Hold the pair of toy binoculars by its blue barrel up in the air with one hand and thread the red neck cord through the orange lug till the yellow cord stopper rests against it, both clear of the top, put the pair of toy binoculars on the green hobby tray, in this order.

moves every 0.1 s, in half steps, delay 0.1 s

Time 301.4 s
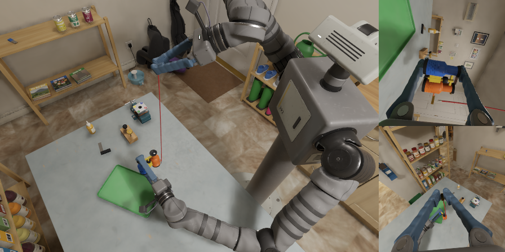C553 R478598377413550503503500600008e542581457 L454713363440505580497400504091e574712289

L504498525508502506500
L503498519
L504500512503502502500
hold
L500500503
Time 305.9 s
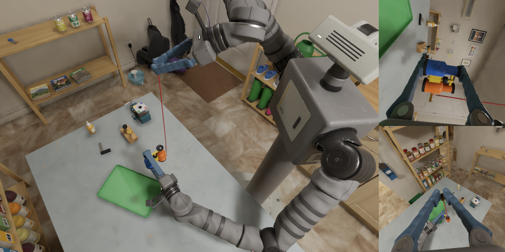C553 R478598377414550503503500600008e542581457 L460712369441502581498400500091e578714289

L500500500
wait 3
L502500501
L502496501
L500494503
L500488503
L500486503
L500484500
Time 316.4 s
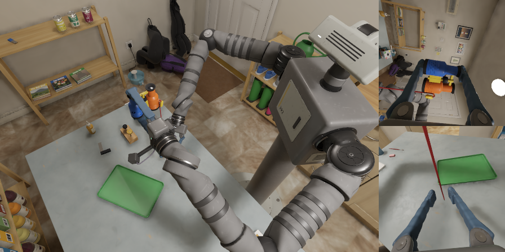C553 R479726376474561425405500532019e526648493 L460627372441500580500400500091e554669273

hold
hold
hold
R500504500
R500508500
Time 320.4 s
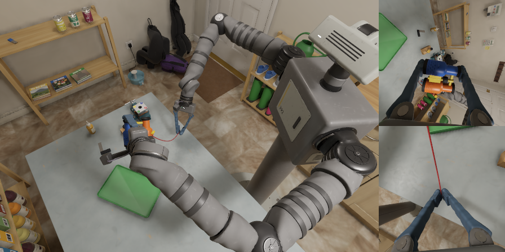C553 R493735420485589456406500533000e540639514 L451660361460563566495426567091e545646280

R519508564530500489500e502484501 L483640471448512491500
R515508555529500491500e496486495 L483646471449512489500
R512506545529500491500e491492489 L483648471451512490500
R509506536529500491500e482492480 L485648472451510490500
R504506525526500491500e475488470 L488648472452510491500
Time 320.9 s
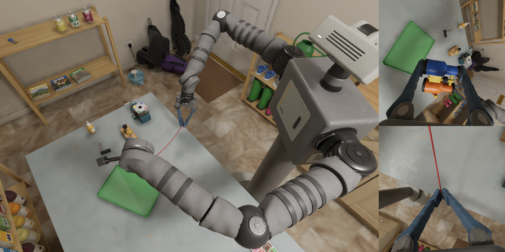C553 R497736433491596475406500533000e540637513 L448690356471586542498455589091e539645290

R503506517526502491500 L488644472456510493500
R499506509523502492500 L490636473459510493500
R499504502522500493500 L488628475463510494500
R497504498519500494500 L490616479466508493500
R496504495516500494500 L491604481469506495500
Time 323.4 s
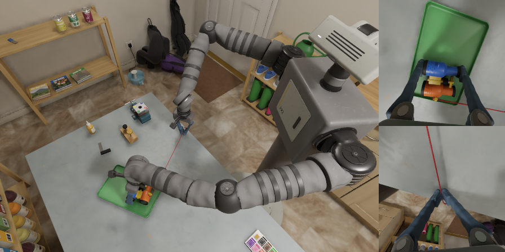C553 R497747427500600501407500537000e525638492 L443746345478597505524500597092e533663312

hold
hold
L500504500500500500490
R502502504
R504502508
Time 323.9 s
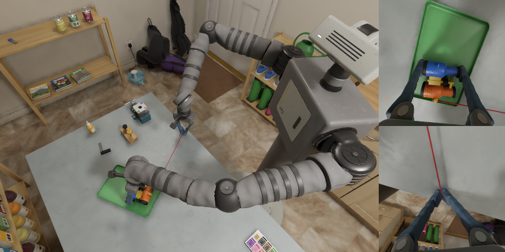C553 R497747427500600500407500537000e526638492 L443746345478597505524500597092e533663312

R504500512
R505500513
R504500515
R500502497 L500500500
hold
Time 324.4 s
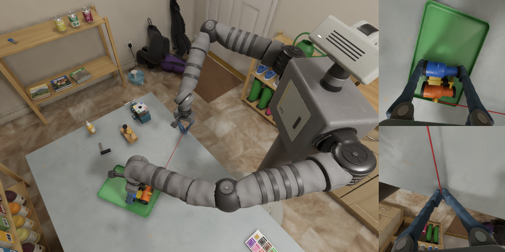C553 R498747429500600500407500537000e526638494 L443746345478597505523500597091e533663312

L500500497
R498500499
hold
hold
hold
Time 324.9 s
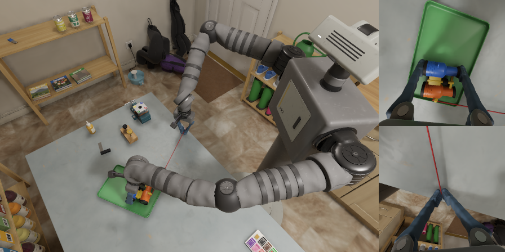C553 R497747428500600500407500537000e526638493 L443746345478597505523500597091e533663312

hold
hold
R500500500500500500526 L500500500500500500516
hold
hold
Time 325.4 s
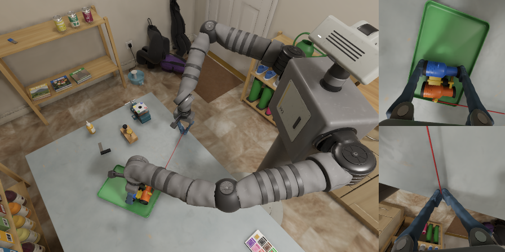C553 R497747428500600500407500537000e526638493 L443746345478597505523500597091e533663312

hold
hold
hold
hold
hold
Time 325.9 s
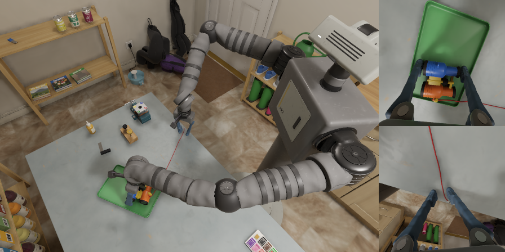C553 R497747428500600500407500537026e526638493 L443746345478597505523500597107e533663312

L500500500
R500490500 L503490500
R500478500 L506476499
R500458500 L510454497
R500440500 L516434494
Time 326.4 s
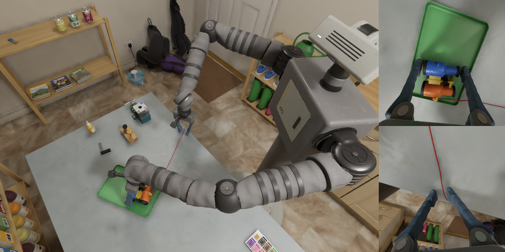C553 R498745428500600500407500537026e526636493 L443744345478597505523500597107e533661310

R502426501 L521416490
R504416501 L529408486
R512408501 L539402479
R516402501 L547398472
R520414502 L545410470
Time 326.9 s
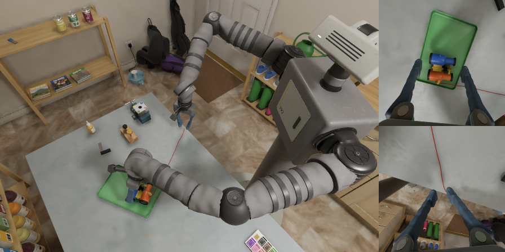C553 R498729428500600500407500537026e530626497 L449726342477597505523501597107e536649296

R516432501 L537428475
R512458501 L523458484
R504478501 L511478491
hold
hold
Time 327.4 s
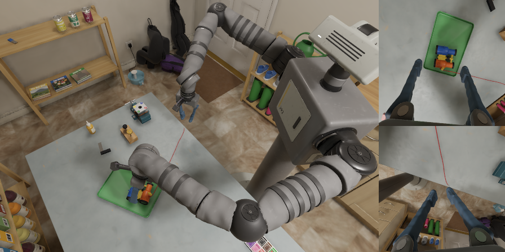C553 R501717428500600500407500537026e533622499 L455714338477597505523500597107e540643289

L500500500
hold
hold
hold
hold
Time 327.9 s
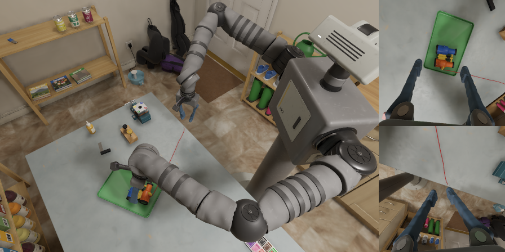C553 R501717428500600500407500537026e533621499 L455714338478597505523500597107e539643290

hold
hold
hold
hold
hold
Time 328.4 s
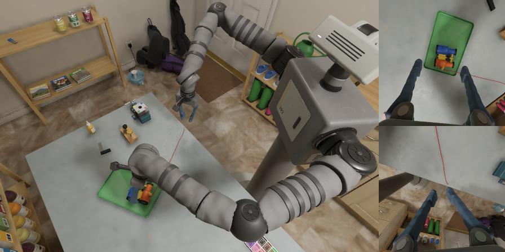C553 R501717428500600500407500537026e533621499 L455714338478597505523500597107e539643290

hold
hold
hold
hold
hold
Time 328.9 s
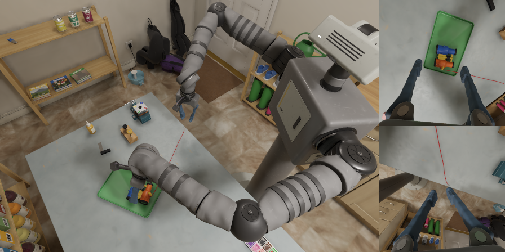C553 R501717428500600500407500537026e533621499 L455714338478597505523500597107e539643290

hold
hold
hold
hold
hold
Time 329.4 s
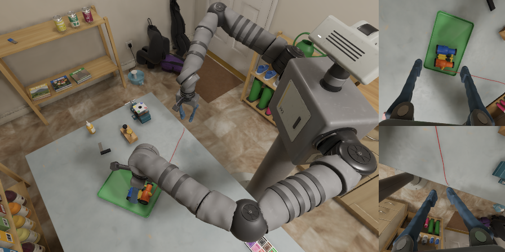C553 R501717428500600500407500537026e533621499 L455714338478597505523500597107e539643290

hold
hold
hold
hold
hold
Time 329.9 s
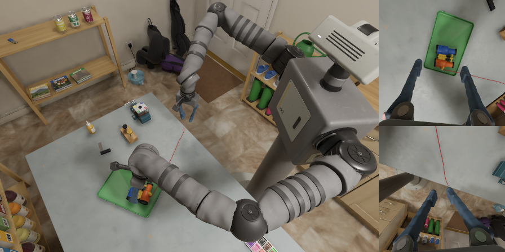C553 R501717428500600500407500537026e533621499 L455714338478597505523500597107e539643290

done
